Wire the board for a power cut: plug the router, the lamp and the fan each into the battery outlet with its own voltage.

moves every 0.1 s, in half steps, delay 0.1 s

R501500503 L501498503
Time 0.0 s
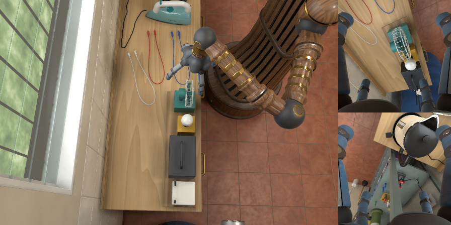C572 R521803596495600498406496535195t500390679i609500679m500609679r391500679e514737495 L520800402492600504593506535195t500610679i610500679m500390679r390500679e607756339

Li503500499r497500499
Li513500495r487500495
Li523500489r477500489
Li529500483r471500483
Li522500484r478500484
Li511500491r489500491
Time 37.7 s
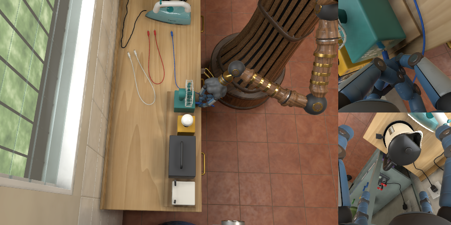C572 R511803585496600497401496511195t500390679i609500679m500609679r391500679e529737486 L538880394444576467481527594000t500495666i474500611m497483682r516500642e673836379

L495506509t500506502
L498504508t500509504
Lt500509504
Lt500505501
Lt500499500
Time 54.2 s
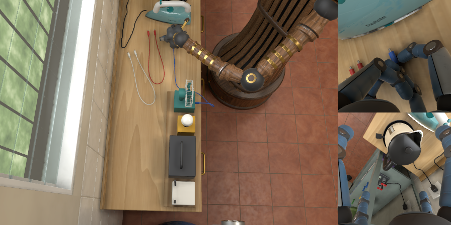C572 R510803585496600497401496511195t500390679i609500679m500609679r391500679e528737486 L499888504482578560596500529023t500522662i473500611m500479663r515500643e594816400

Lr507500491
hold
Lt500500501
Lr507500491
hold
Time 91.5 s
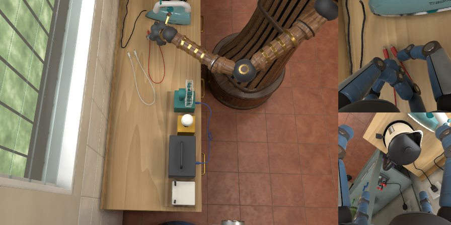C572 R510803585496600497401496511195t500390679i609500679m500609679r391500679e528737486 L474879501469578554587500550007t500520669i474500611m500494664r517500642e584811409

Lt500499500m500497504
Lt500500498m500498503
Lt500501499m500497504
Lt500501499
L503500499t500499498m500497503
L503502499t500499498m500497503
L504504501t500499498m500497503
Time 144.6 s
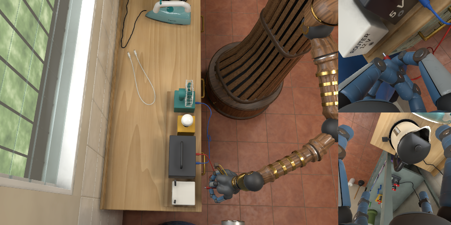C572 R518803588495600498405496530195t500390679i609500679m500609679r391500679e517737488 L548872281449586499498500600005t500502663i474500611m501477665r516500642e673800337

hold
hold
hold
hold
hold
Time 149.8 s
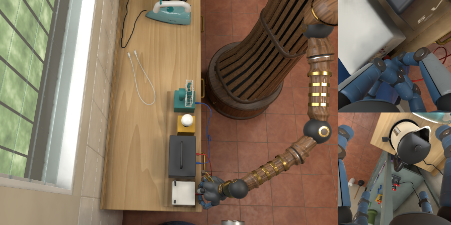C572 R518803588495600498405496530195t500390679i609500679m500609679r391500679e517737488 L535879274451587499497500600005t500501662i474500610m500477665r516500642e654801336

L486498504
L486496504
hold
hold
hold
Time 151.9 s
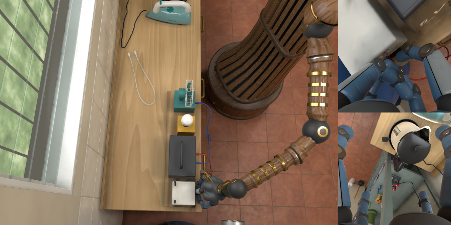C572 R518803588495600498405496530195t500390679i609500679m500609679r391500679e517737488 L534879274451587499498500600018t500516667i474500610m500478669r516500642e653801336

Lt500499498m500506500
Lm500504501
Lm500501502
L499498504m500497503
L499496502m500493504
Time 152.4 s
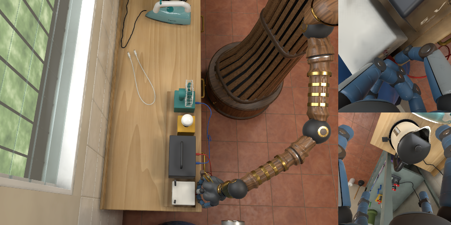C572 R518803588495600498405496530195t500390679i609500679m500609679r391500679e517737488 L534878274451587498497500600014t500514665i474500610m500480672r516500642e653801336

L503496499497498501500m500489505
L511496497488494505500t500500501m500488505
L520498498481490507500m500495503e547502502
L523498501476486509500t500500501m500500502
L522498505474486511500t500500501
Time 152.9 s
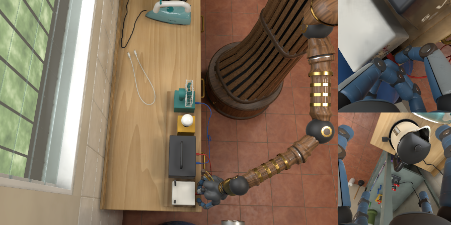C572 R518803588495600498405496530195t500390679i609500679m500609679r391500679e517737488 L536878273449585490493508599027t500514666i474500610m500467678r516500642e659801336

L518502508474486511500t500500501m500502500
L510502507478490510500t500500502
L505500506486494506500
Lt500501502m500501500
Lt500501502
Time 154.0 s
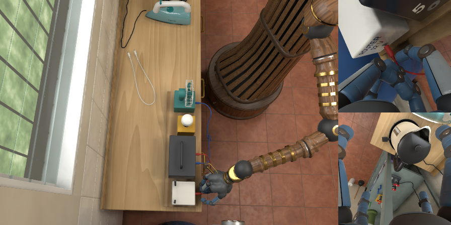C572 R518803588495600498405496530195t500390679i609500679m500609679r391500679e517737488 L539879273445576467481527594026t500516669i474500610m500470679r516500642e672805339

Lm500506500
Lm500506500
Lt500498498m500506500
Lt500500499m500506500
Lt500502499m500506499
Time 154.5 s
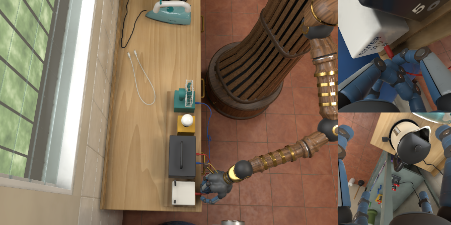C572 R518803588495600498405496530195t500390679i609500679m500609679r391500679e517737488 L539879273445576467481527594008t500506665i474500610m500479680r516500642e672805339

Lt500501500
Lt500500501
Lt500499502
Lt500500502
Lt500501502
Lt500501502
Lt500501502
L499498502t500501502
L497500501t500501502
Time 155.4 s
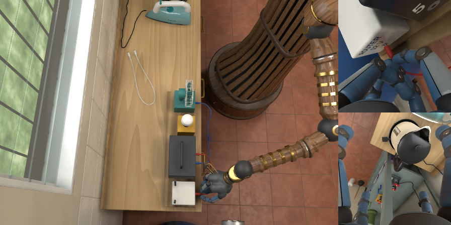C572 R518803588495600498405496530195t500390679i609500679m500609679r391500679e517737488 L539879273445576467481527594003t500508668i474500610m500485679r516500642e672805339

L495500503t500501502
L495500503
L493498502
L491496503t500500499e483494495
L489494503t500505501
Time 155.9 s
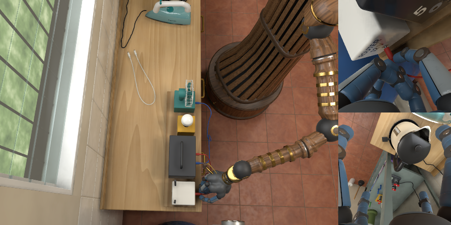C572 R518803588495600498405496530195t500390679i609500679m500609679r391500679e517737488 L538879272445577467481527594005t500509671i474500610m500485679r516500642e670806339

L488494505t500509502m501501500
L491496503t500509502m502503500
Lt500501499m502504500
Lt500492495m502504499
Lt500489494
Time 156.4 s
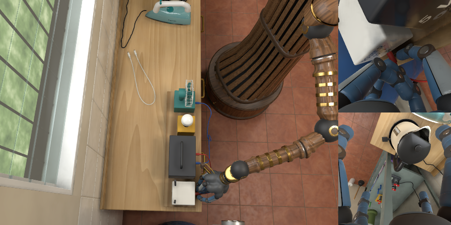C572 R518803588495600498405496530195t500390679i609500679m500609679r391500679e517737488 L535879272445577467481527594013t500518672i474500610m501485680r516500642e668805338

Lm500503498
Lt500491494m499501498
Lt500491494m497500499
L503496503t500492494m496500498
Lm496503497
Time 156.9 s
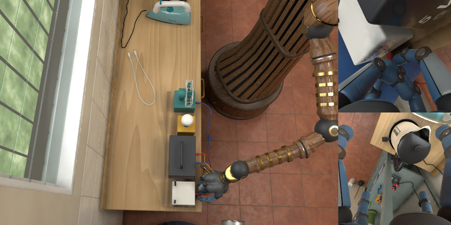C572 R518803588495600498405496530195t500390679i609500679m500609679r391500679e517737488 L535879272445577467481527594005t500507666i474500610m501483680r516500642e668805338

Lt500497497m498506497
Lt500500498m501508496
hold
hold
hold
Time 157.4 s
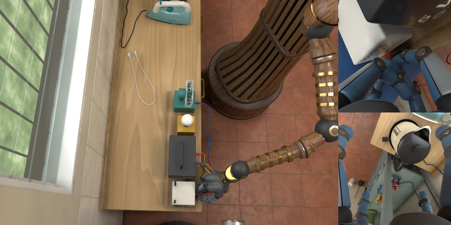C572 R518803588495600498405496530195t500390679i609500679m500609679r391500679e517737488 L536879272445577467481527594002t500506664i474500610m498485678r516500642e668805338

Lt500502505m503500501
Lt500502507m505502501
Lt500503508m507504500
Lt500502506
Lt500502503m503505497
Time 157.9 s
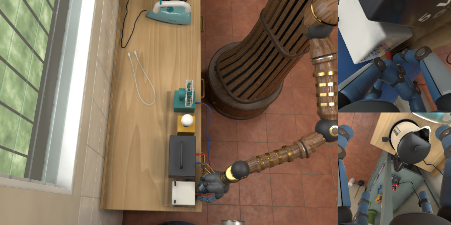C572 R518803588495600498405496530195t500390679i609500679m500609679r391500679e517737488 L536879272445576467481527594005t500509671i474500610m502484680r516500642e668805338

Lt500502502m500505497
L500500506t500502501m498502498
L499506508m496500498
L500508506m495498499
L500508506m495497500
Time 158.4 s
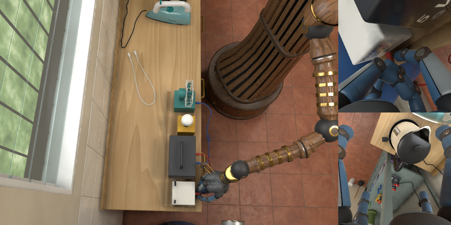C572 R518803588495600498405496530195t500390679i609500679m500609679r391500679e517737488 L536880273445577467481527594006t500512675i474500610m500486678r516500642e668806339

Lm499498501
Lm502500501
Lm503501501
hold
Lm501501500
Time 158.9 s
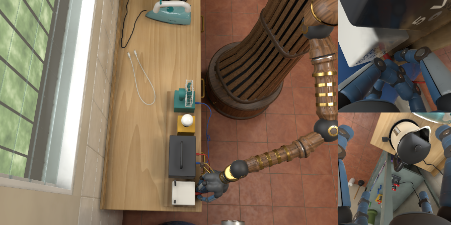C572 R518803588495600498405496530195t500390679i609500679m500609679r391500679e517737488 L535881273445576467481527594008t500512675i474500610m498484679r516500642e668807339

hold
hold
Lm501500500
hold
hold
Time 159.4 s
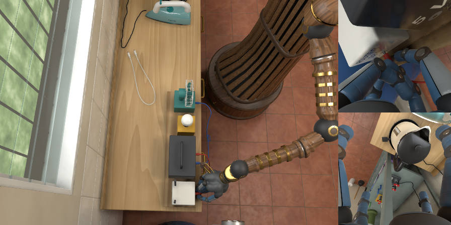C572 R518803588495600498405496530195t500390679i609500679m500609679r391500679e517737488 L536881273445576467481527594008t500512675i474500610m500485679r516500642e668807339

hold
Lm500494500
hold
Lm500494500
Lm500494500
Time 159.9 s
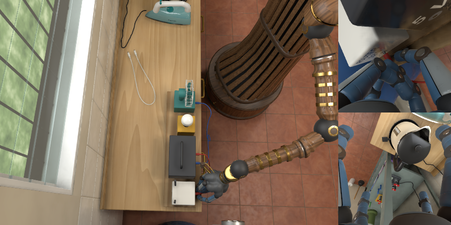C572 R518803588495600498405496530195t500390679i609500679m500609679r391500679e517737488 L536881273445576467481527594011t500512675i474500610m500481679r516500642e668807339

Lm500494500
Lm500494500
hold
Lm500498500
hold
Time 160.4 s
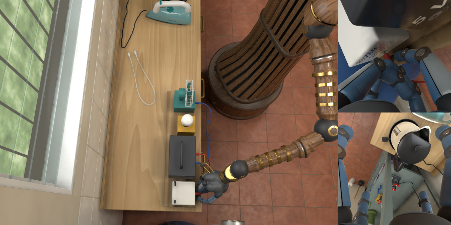C572 R518803588495600498405496530195t500390679i609500679m500609679r391500679e517737488 L536881273445576467481527594019t500512675i474500610m500473679r516500642e668807339

hold
L507496504509502505500
L513496506518504508500
L514490502522506509500
L510486501522506511500e498500499
L506486502515504507500
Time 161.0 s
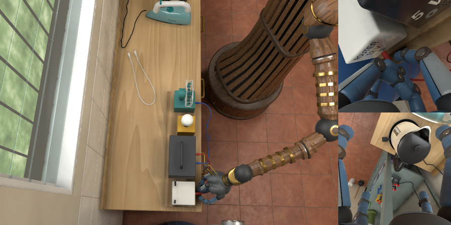C572 R518803588495600498405496530195t500390679i609500679m500609679r391500679e517737488 L537881274441577477483516597020t500512675i474500610m500473679r516500642e670807339

L503488503507502504500
L501490503504502501500
L501494503
hold
hold
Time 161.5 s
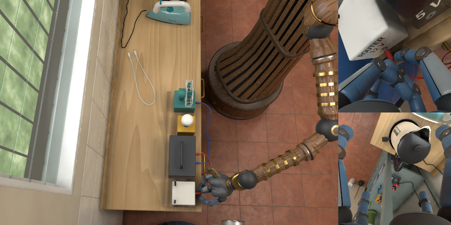C572 R518803588495600498405496530195t500390679i609500679m500609679r391500679e517737488 L538879274437576484484508598020t500512675i474500610m500473679r516500642e670806339

Lt500489497m500506500
hold
Lt500489496m500506500
Lt500491494m500506500
Lt500495496
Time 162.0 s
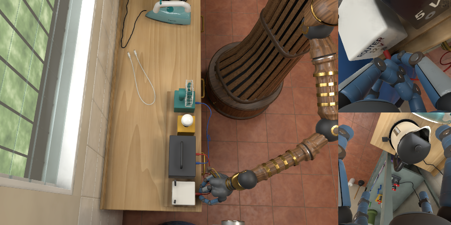C572 R518803588495600498405496530195t500390679i609500679m500609679r391500679e517737488 L538879274437576484484508598006t500502672i474500610m500476680r516500642e670806339

Lt500499498m500506500
Lt500502500m500508499
Lt500503501m500507498
Lt500503500
Lt500501499
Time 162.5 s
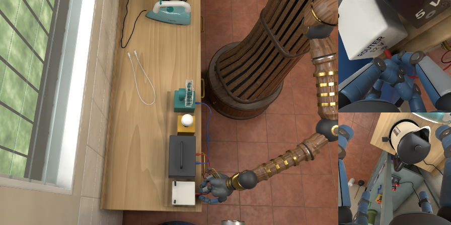C572 R518803588495600498405496530195t500390679i609500679m500609679r391500679e517737488 L538879274437576484484508598005t500503672i474500610m499479682r516500642e670806339

hold
hold
hold
L499494502501502492500
L497490501499504483500
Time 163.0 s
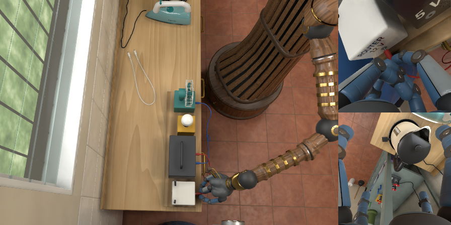C572 R518803588495600498405496530195t500390679i609500679m500609679r391500679e517737488 L538879274438577484484508598005t500504671i474500610m499480681r516500642e670806339

L496488501498506480500
L494488500500506481500
L494490500500504487500
L496494501t500490494
Lt500483489m502505498
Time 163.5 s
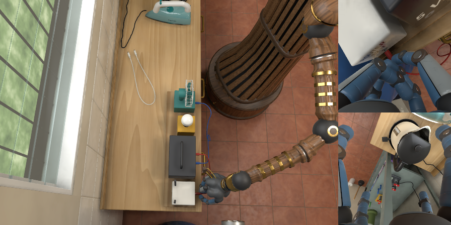C572 R518803588495600498405496530195t500390679i609500679m500609679r391500679e517737488 L537877274449585486490510599005t500504671i474500610m498480681r516500642e663799336

L499496502t500483488m501506498
Lt500483487
Lt500494495
L501498503t500501500
Lt500504501m500505498
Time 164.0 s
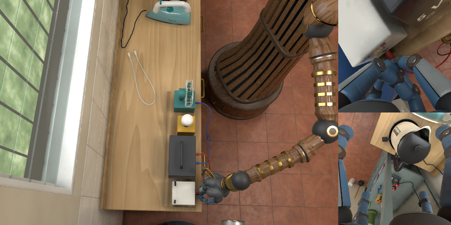C572 R518803588495600498405496530195t500390679i609500679m500609679r391500679e517737488 L537877274449585486490510599000t500491664i474499610m498481681r517499641e662798335

Lt500504501m500506498
hold
Lm500506499
Lm500506498
Lt500500501
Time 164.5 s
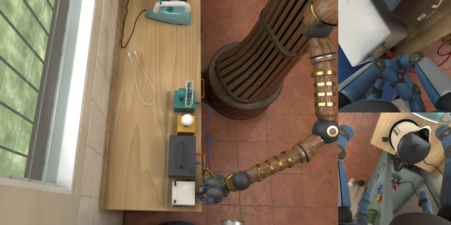C572 R518803588495600498405496530195t500390679i609500679m500609679r391500679e517737488 L537877274449585486490510599000t500496665i474500610m498484681r516500642e662798335

hold
Lt500500501
L501496503
L501492498t500501502
L500484494
L501474492
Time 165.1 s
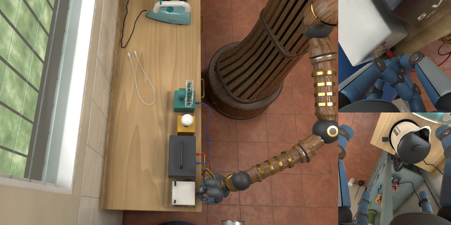C572 R518803588495600498405496530195t500390679i609500679m500609679r391500679e517737488 L537877273449585486490510599000t500496667i474500610m498484681r516500642e662798335

L504466493t500502502m500505498e494480494
L509460499497502501500t500502503e508480496
L513454504494506506500t500501502e523488499
L520450509489512513500t500499498e545498504
L523448514486516519500t500500499
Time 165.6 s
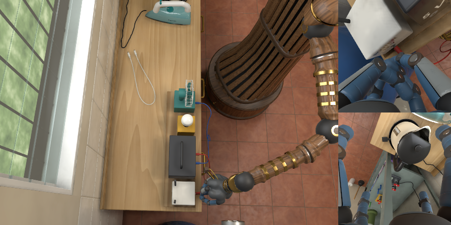C572 R518803588495600498405496530195t500390679i609500679m500609679r391500679e517737488 L538868272447584485492512599000t500498669i474500610m498485681r516500642e665794335

L526452517485518522500t500500499
L526456519486520525500t500498498
L527462519488520525500
L527464521488518525500
L528464524490516526500
